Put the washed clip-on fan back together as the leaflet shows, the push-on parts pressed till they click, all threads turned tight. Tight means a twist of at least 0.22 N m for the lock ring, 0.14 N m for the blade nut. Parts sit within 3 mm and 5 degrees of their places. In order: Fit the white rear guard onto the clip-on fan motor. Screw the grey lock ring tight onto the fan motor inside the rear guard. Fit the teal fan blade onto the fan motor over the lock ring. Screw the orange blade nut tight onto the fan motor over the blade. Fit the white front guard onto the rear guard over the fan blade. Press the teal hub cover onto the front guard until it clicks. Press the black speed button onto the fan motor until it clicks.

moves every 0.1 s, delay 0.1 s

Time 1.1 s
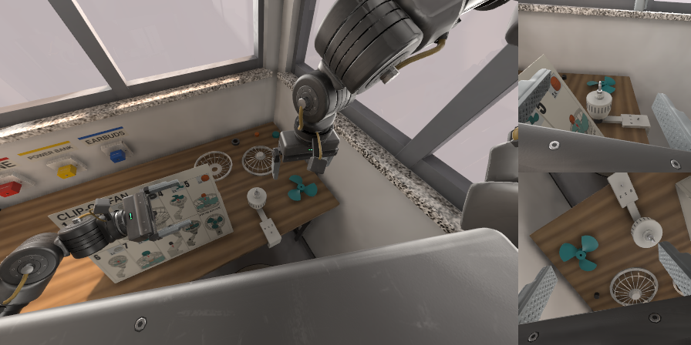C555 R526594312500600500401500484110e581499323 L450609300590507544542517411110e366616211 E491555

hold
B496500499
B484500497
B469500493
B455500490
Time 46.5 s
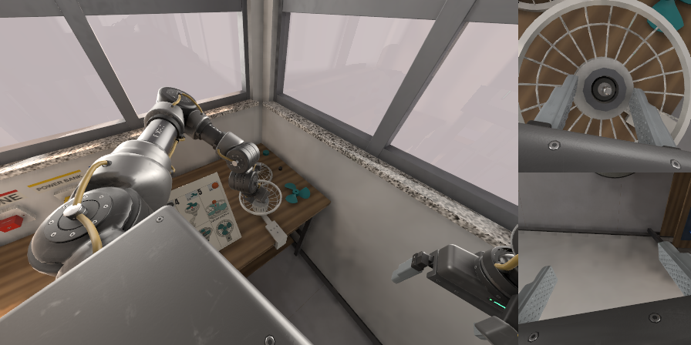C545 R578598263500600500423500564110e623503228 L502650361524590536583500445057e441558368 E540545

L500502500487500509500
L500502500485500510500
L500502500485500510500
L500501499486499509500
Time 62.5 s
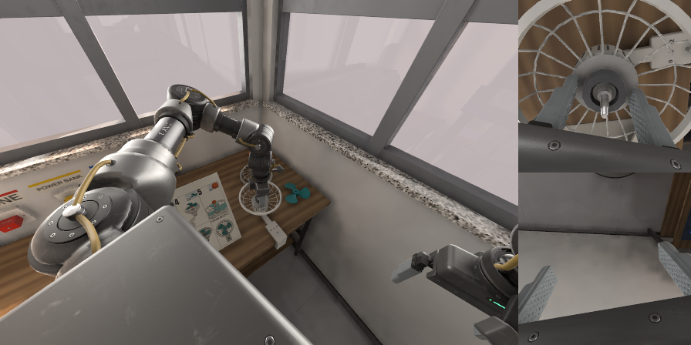C545 R578599263500600500423500564110e623504228 L502653361500600500530500405056e449556369 E540545

L500500500501441500500
L500500500500441500500
L500500500500442500500
L500500500500442501500e500503500
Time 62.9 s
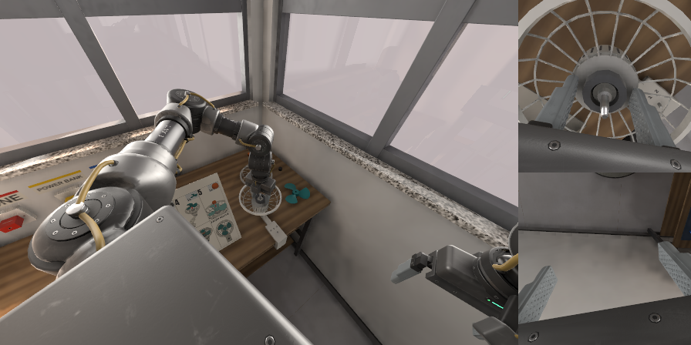C545 R578599263500600500423500564110e623504228 L502654361500600500591500458056e448559368 E540545

L500500500500441500500
L500500500500441500500
L500499499500441500500
L500500500500441500500e501496500
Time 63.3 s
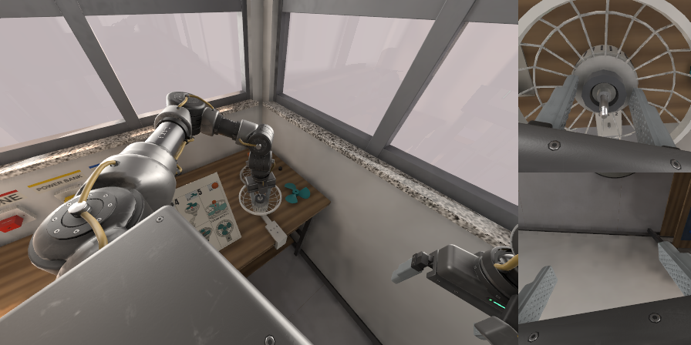C545 R578599263500600500423500564110e623504228 L502653361500600500592500539056e447560368 E540545

Re500500500 L500500500500441500500e503492501
L500500500500442500500
L500500499500441501500
L500498500500441501500
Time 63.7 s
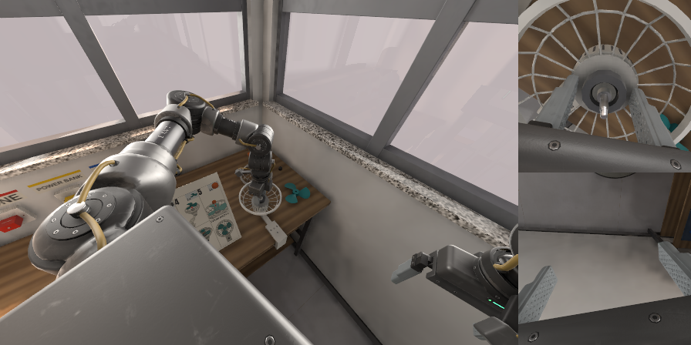C545 R578599263500600500423500564110e623504228 L502653361500600500534500594056e447559368 E540545

L500500500500441500500e500499500
L499500500500442500500e502493501
Re500500500 L500500500500446500500
L500500499500453500500
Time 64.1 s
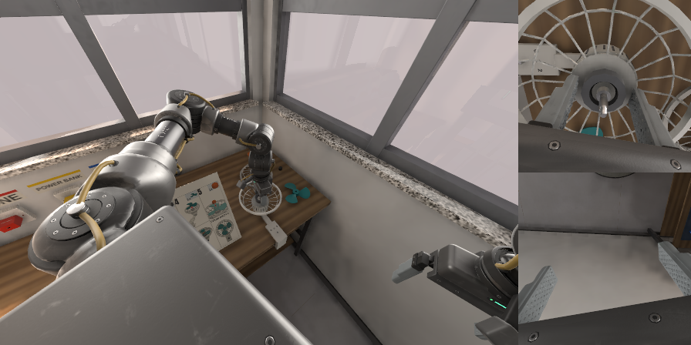C545 R578598263500600500423500564110e623502228 L502652361500600500454500589056e448558368 E540545

L501499500500470500500
L499501500500488500500
hold
hold
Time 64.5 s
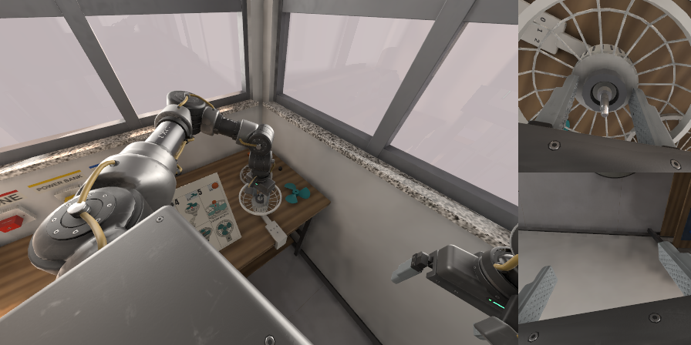C545 R578599263500600500423500564110e623504228 L502653361500600500426500567056e448560368 E540545

hold
L500500499500500500494
hold
L500500500500500500494
hold
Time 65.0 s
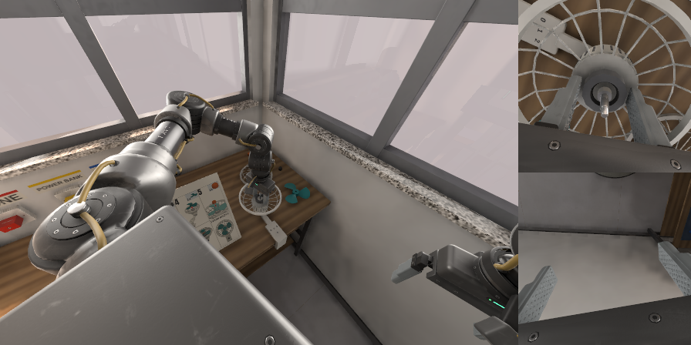C545 R578599263500600500423500564110e623504228 L502653361500600500426500567050e447560368 E540545

L500500500500500500494
hold
L500500500500500500494
hold
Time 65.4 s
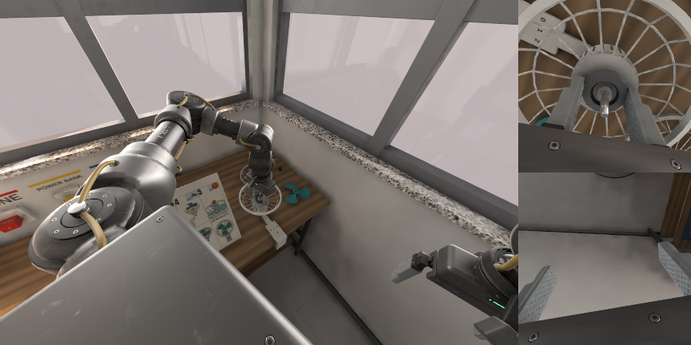C545 R578599263500600500423500564110e623504228 L502653361500600500426500567043e447560368 E540545

L500500500500507500500
L500500500500519500500
L500500500500533500500
L500500500500545500500
L500500500500553500500
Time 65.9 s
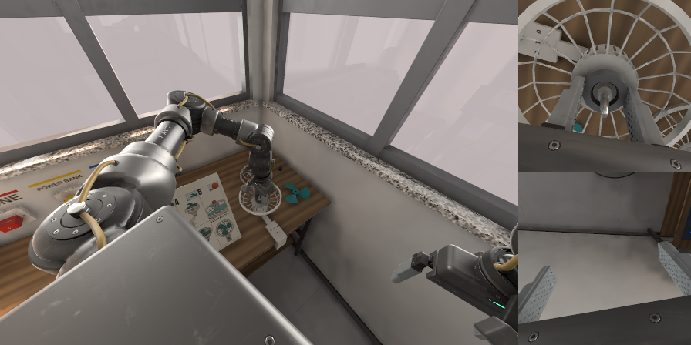C545 R578599263500600500423500564110e623504228 L502653361500600500445500583043e447560368 E540545

L500500500500557500500e502493500
L500500500500557500500
L500500500500557500500
L500500500500557500500
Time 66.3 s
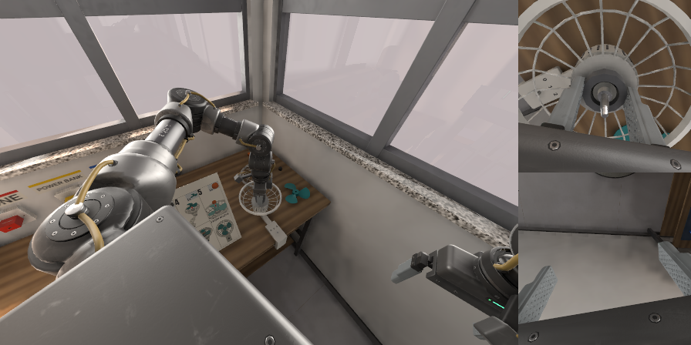C545 R578599263500600500423500564110e623504228 L502654361500600500518500598043e448558369 E540545

L500500500500556500500e503494500
L500500501500557500500
L500500501500557500500
L500500501500557500500e503493500
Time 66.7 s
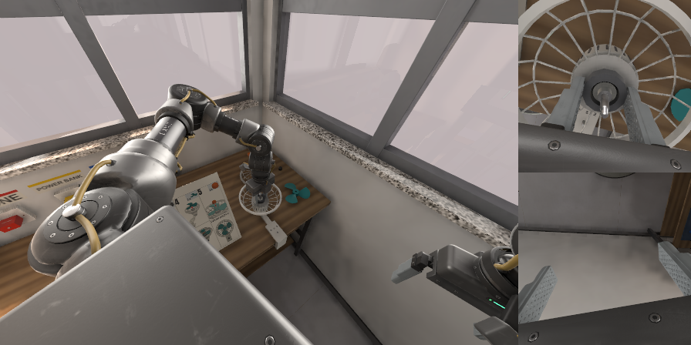C545 R578598263500600500423500564110e623503228 L502653361500600500583500556043e449555369 E540545

L500500501499557500500
L500500501499557500500
L500500501500556500500
L500500501500556500500e503493500
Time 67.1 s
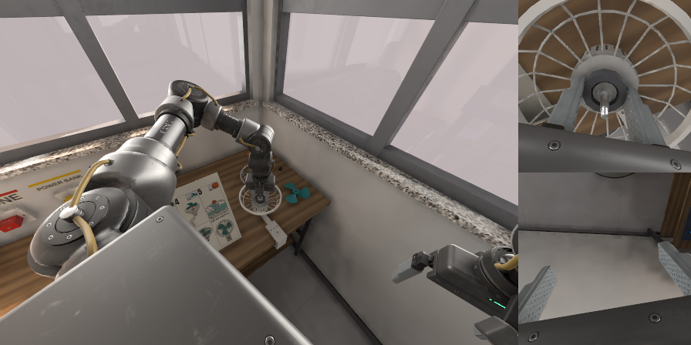C545 R578598263500600500423500564110e623503228 L502653361500600500598500479043e450553369 E540545

L500500501500557500500
L500500501500557500500
L500500501500557500500
L500500501500557500500e500500500
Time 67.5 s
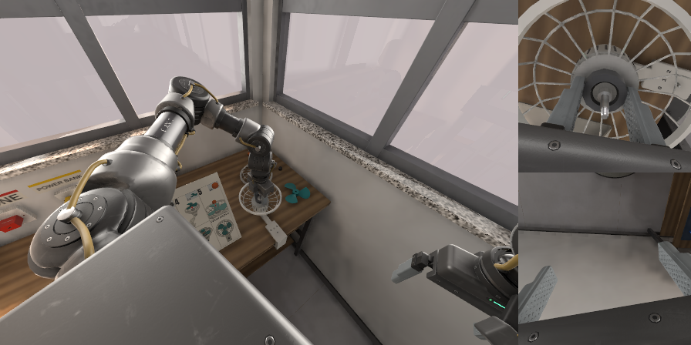C545 R578599263500600500423500564110e623504228 L502654361500600500554500416043e451551369 E540545

L500500501500557500500
L500500500500557500500
L501500500500557500500
L501500500500557500500e499505500
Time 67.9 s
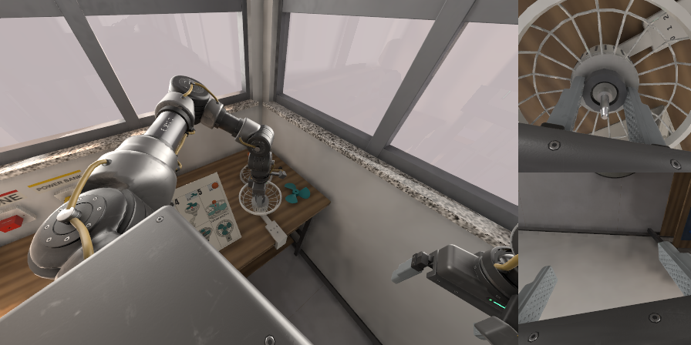C545 R578599263500600500423500564110e623503228 L502654361500600500476500403043e451551369 E540545

L500500500500557500500
L500500500500551500500
L500500500500542500500
L500500500500528500500
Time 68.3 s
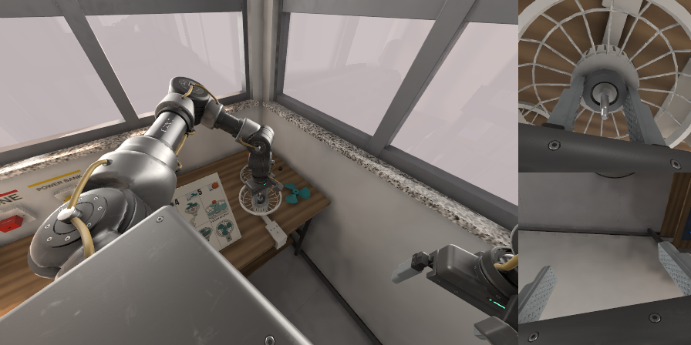C545 R578599263500600500423500564110e623504228 L502654361500600500415500447043e451551368 E540545

L500500500500513500500
hold
hold
L500500500500500500513
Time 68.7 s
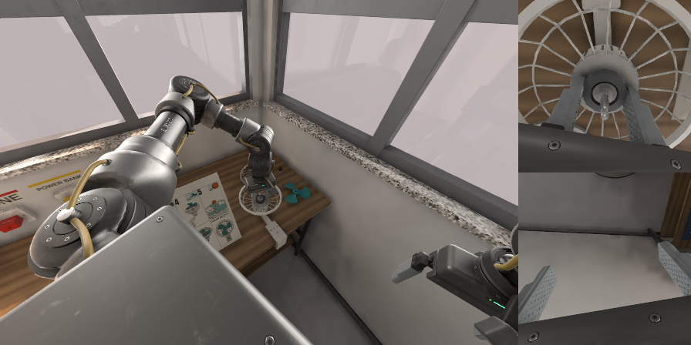C545 R578599263500600500423500564110e623504228 L502654361500600500405500470043e451551368 E540545

hold
hold
hold
L500500500500497500500
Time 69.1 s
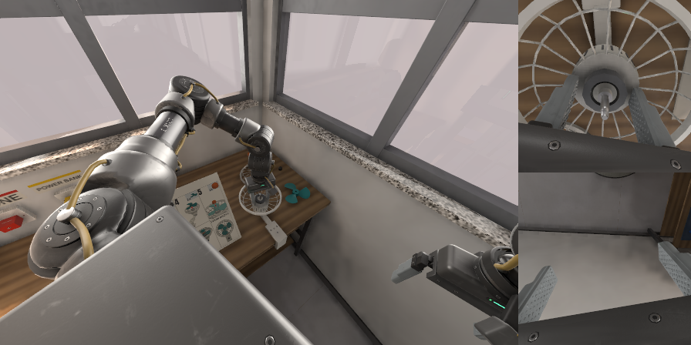C545 R578599263500600500423500564110e623504228 L502654361500600500405500470056e451551368 E540545

L500500500500481500500
L500500500500464500500
L500499500500450500500e498503500
L500500500500444500500
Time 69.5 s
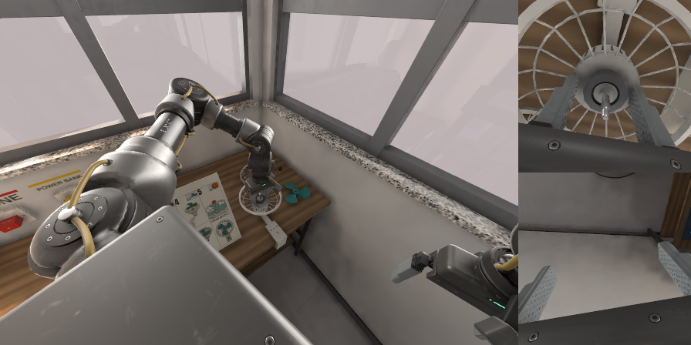C545 R578599263500600500423500564110e623504228 L502654361500600500420500440056e451552369 E540545

L500500499500442500500
L500500499500442500500
Re499500500 L500499500500441500500e499504500
L500500500500441500500
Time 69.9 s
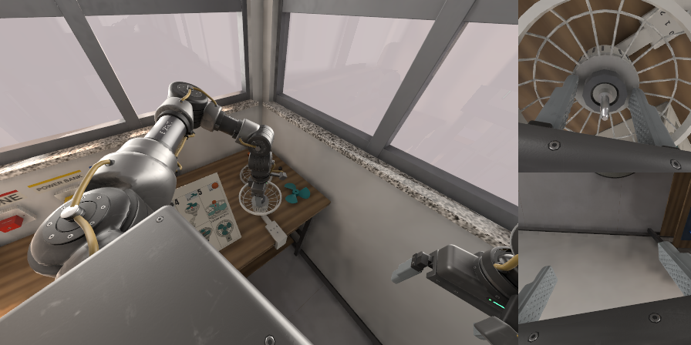C545 R578599263500600500423500564110e623504228 L502654361500600500489500401056e450554369 E540545

L500500500500441500500
L499500500500440500500
L500500500500441500500e499504500
L500500500500441501500
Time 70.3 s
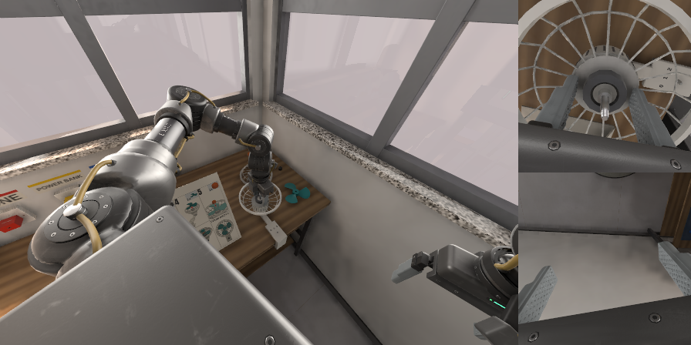C545 R578599263500600500423500564110e623503228 L502654361500600500566500425056e448557368 E540545

L501500500500442501500
L500501499500442500500
L500500500501441500500e499504500
L500499500501441500500
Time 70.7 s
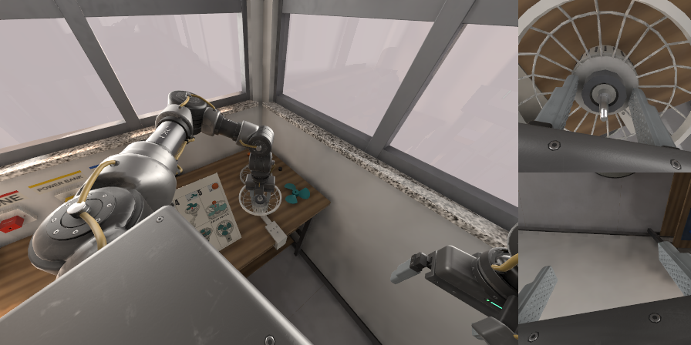C545 R578599263500600500423500564110e623504228 L502655361500600500600500498056e448560368 E540545

L500499500500441500500
L500499500500441500500
L499501500500441500500e500503500
L500500500500440500500e500498500
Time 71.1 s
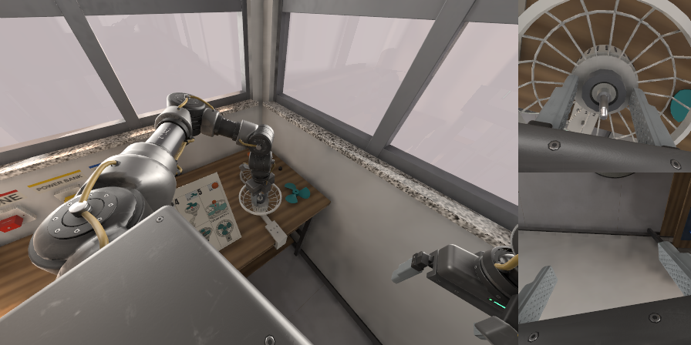C545 R578598263500600500423500564110e623503228 L502654361500600500569500572056e447561368 E540545

L500500500500440500500e501496500
L500499499500441500500
L500501499500442500500e500503500
L500500500500442500500
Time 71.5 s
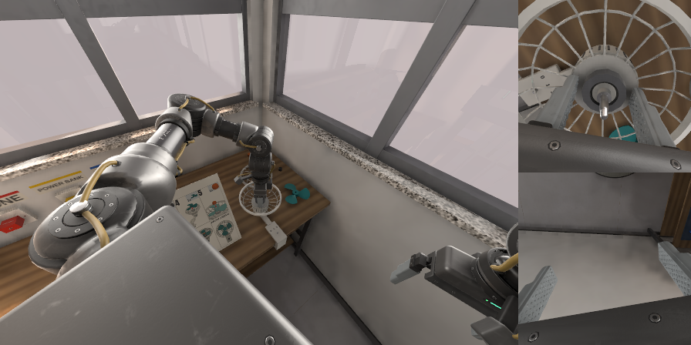C545 R578600263500600500423500564110e623504229 L502655361500600500493500600056e447561368 E540545

L500500500500446500500
L500499500500453500500
L499500500500471500500
L500500500500488500500
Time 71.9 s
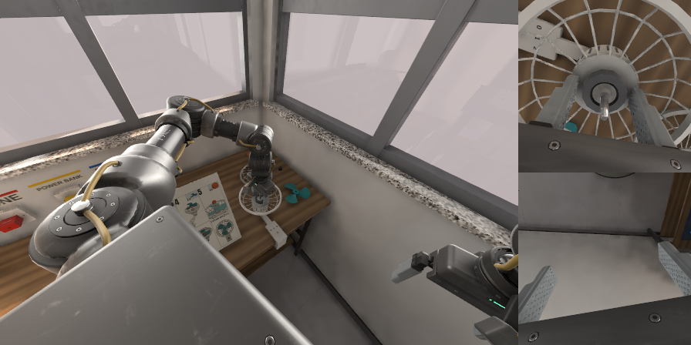C545 R578599263500600500423500564110e623503228 L502654361500600500429500571056e447563368 E540545

hold
hold
hold
L500499500500501500494
hold
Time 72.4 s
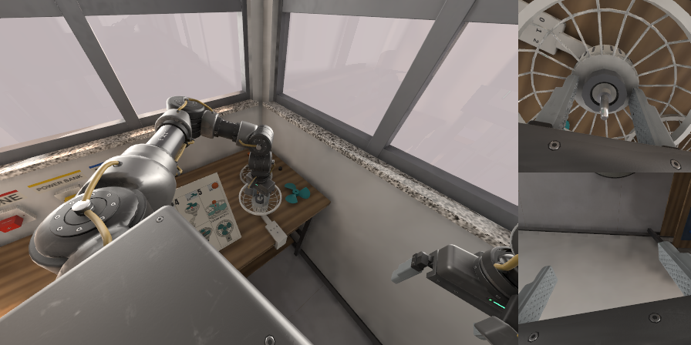C545 R578599263500600500423500564110e623503228 L502654361500600500426500567056e446563368 E540545

L500500500500500500500
hold
L500500500500500500494
hold
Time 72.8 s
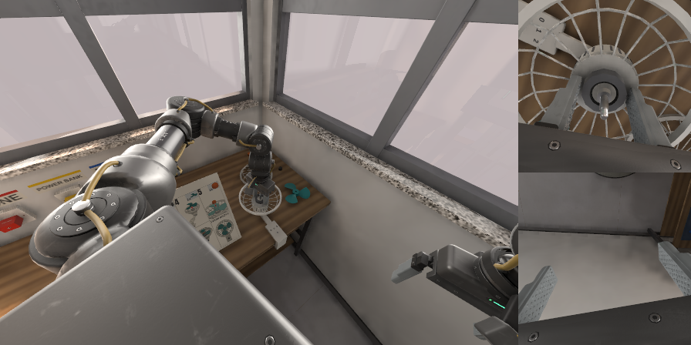C545 R578599263500600500423500564110e623503228 L502654361500600500426500568044e446563368 E540545

L500500500500500500494
hold
L500500500500500500494
hold
L500500500500506500500e501497500
L500500500500518500500
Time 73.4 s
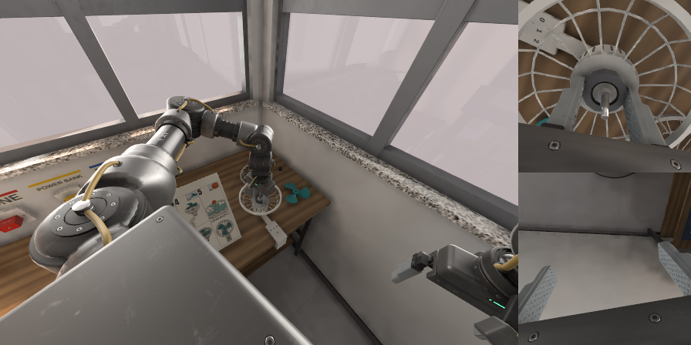C545 R578599263500600500423500564110e623503228 L502654361500600500426500568043e447563368 E540545

L500500500500532500500
L500500500500545500500
L500500500500552500500e503492501
L500500500500555500500
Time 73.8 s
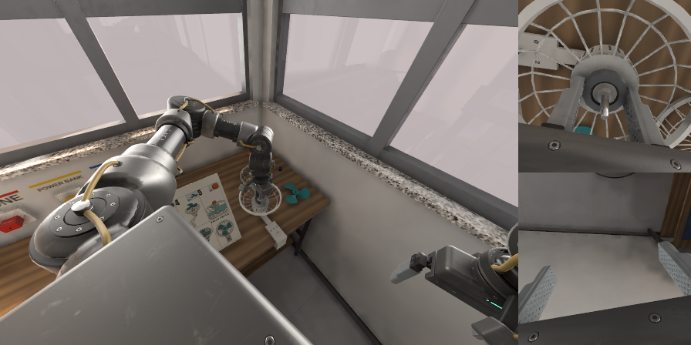C545 R578599263500600500423500564110e623504228 L502655361500600500459500591043e447563368 E540545

L499500500500556500500
L499500500500556500500
L499500500500555500500
L500500500500555500500e502492500
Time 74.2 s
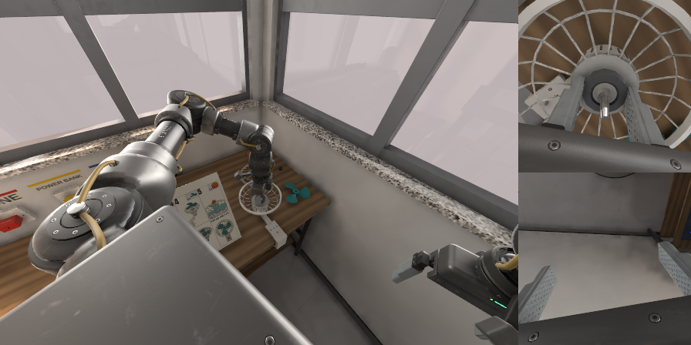C545 R578598263500600500423500564110e623503228 L502654361500600500535500594043e448559368 E540545

L500500501500556500500
L500500501499556500500
L500500501499556500500
L500500501500555500500
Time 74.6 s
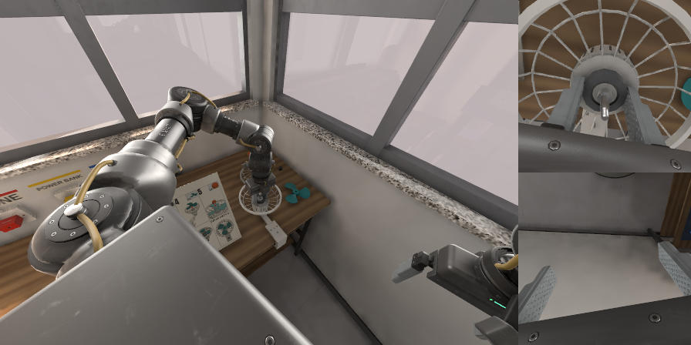C545 R578598263500600500423500564110e623503228 L502654361500600500591500542043e449557369 E540545

L500500501500556500500e503493501
L500500501500556500500
L500500501500556500500
L500500501500556500500
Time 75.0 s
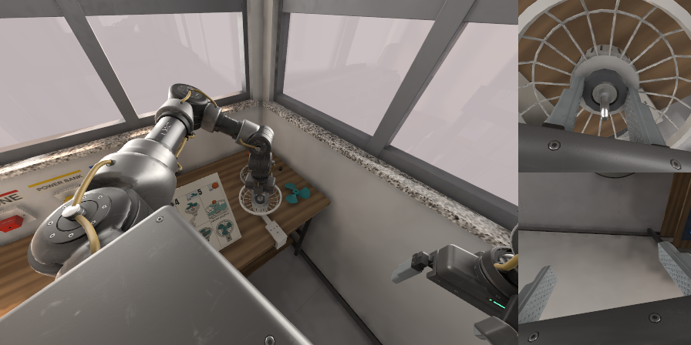C545 R578599263500600500423500564110e623503228 L502654361500600500594500466043e450555369 E540545

L500500501500556500500e503494500
L500500501500555500500
L500500501500550500500
L500500501500541500500e503493500
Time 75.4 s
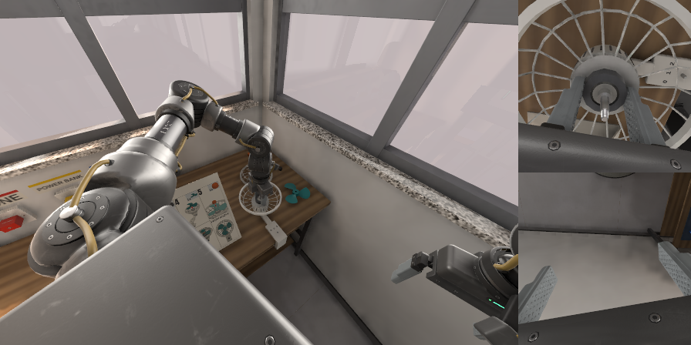C545 R578599263500600500423500564110e623504228 L502655361500600500542500409043e451554369 E540545

L500500500500530500500
hold
L499500500500506500500
hold
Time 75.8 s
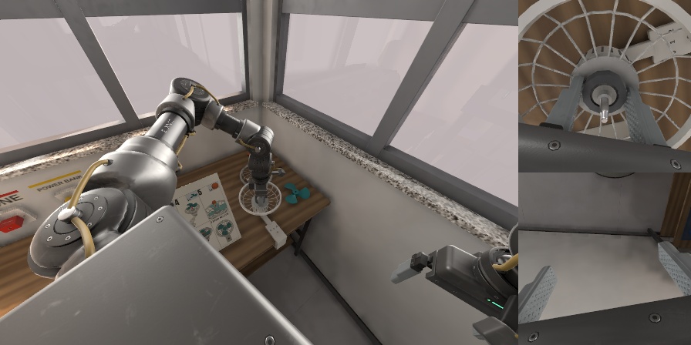C545 R578599263500600500423500564110e623504228 L502655361500600500504500400044e451552369 E540545

L500500500500502501504
hold
hold
L500500500500501500513
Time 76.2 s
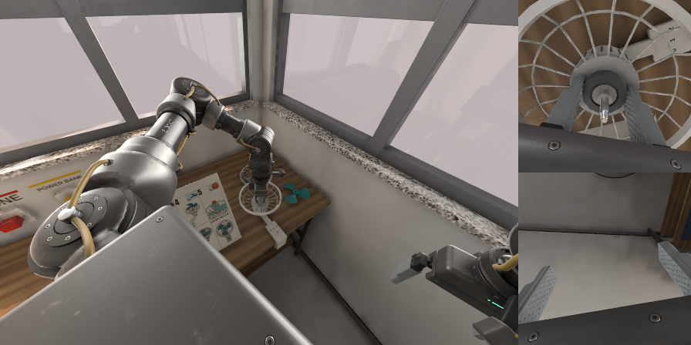C545 R578599263500600500423500564110e623504228 L502655361500600500503500400044e452552369 E540545

hold
hold
hold
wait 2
L500494500
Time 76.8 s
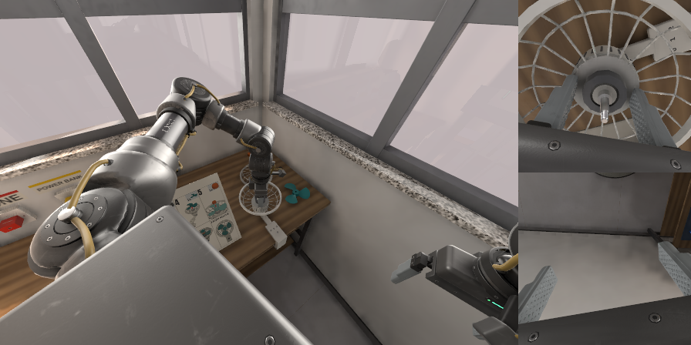C545 R578599263500600500423500564110e623504228 L502655361500600500502500400057e452552369 E540545

L499487500
L500478500
L500474500
L500471500500499500500
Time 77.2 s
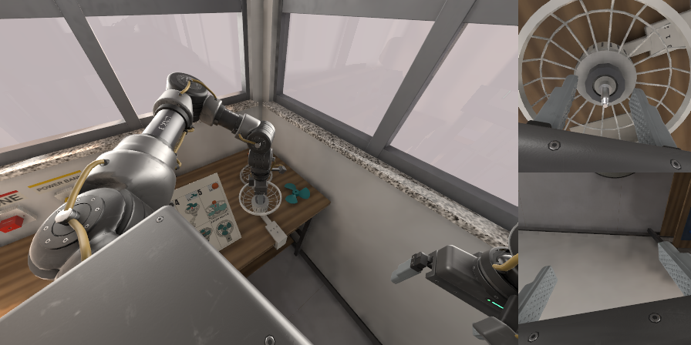C545 R578599263500600500423500564110e623504228 L502649361500600500502500400057e451549368 E540545

L501471500500498499500
L507471503500493498500
L515473506500488497494
L527482511501481495500
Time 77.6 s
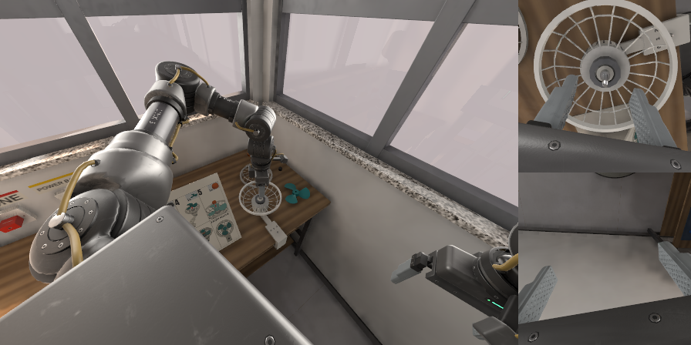C545 R578599263500600500423500564110e623504228 L504637362502600500508500400057e448542368 E540545

L538494516501476493500
L544507519502472492494e526507501
L545516521504469492500
L543523520506467492496
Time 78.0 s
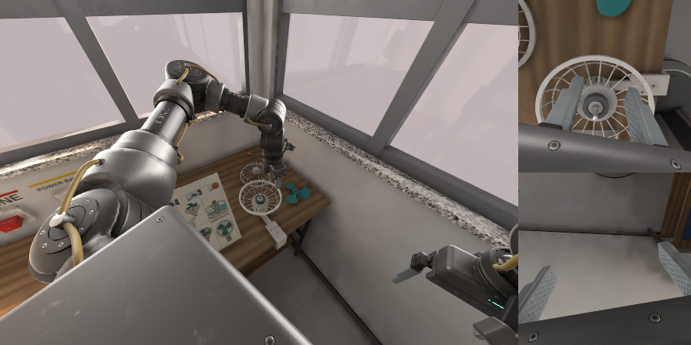C545 R578599263500600500423500564110e623503228 L519635368511599505542500409045e454542368 E540545

L540528519506467492500
L538532519507467493500
L536535519508468494500
L532534516508473495500
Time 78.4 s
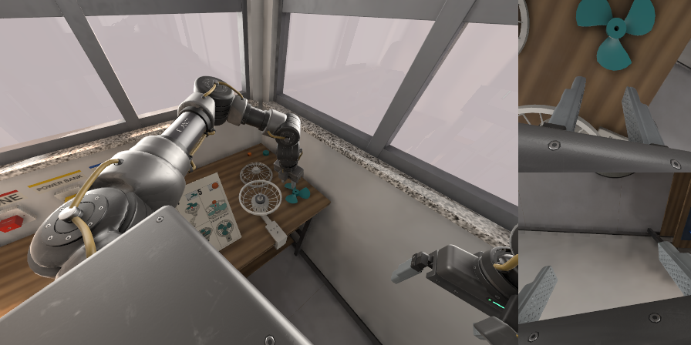C545 R578599263500600500423500564110e623503228 L535647376515597519578500438041e469551367 E540545

L526531513506479496500
L517523509504487497500
L509515505503493499500
L503507502502497500500
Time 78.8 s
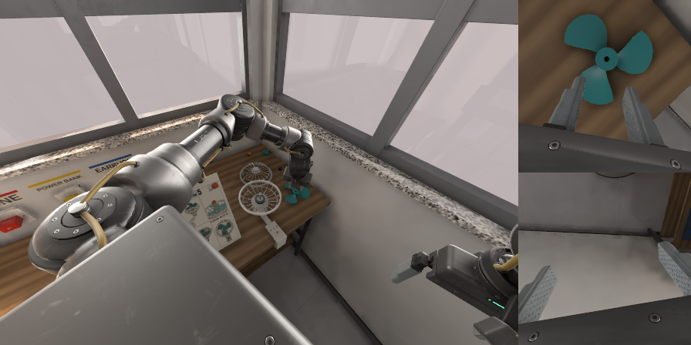C545 R578599263500600500423500564110e623503228 L544658381513595529592500460041e481561364 E540545

hold
L500500500
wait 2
L502505504
L503512508
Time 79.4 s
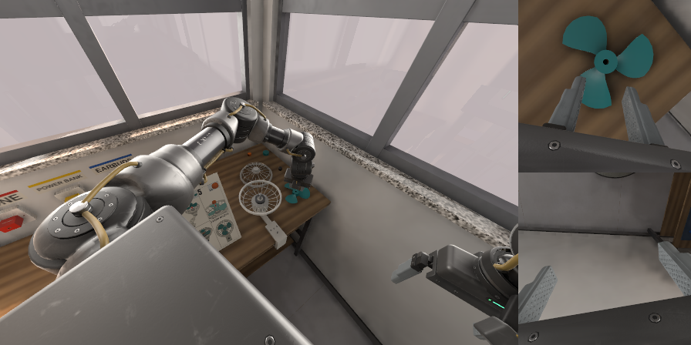C545 R578599263500600500423500564110e623504228 L545659381512594530592500462041e484563363 E540545

L505523512
L506530514500500499500
L504530511
L502525505
